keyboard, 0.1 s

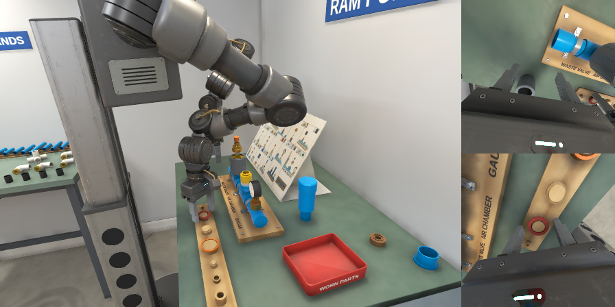R -113 461 654, 0 100 0, -62 0 -78, 58. L -84 388 925, 0 100 0, 30 0 -95, 74. Base. Camera 491, -2 38 92, 100 6 0

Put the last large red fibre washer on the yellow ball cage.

R> x21
